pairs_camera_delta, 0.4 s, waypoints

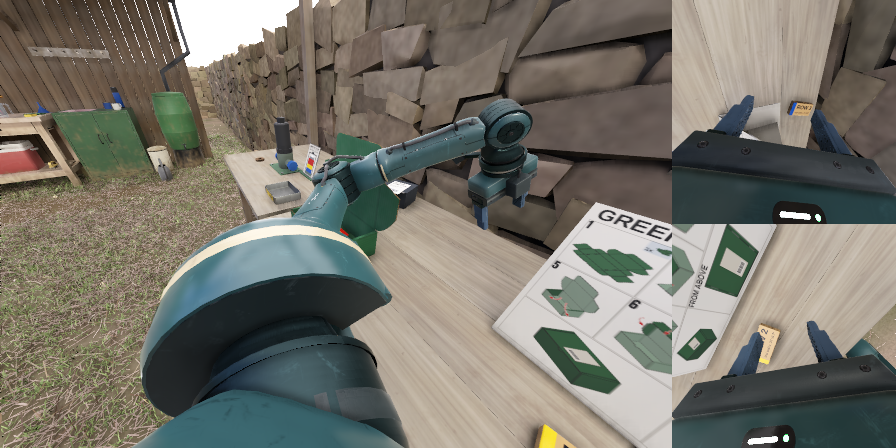R 363 266 137, 20 83 52, -25 56 -79, 62. L 362 -25 492, 44 66 61, 84 -53 -3, 81. Base. Head 72 32. Camera 1226, 0 -84 -54

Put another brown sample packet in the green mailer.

R: position x=-27 y=+0 z=+71 rotation rx=+2.5 ry=+16.5 rz=+20.7 grip=+15 | L: position x=+115 y=-14 z=+14 rotation rx=-16.8 ry=-6.5 rz=-22.8 grip=+4 | base forward=+0 left=+0 turn_left=+0.0 | head pan=-0.1 tilt=+0.0
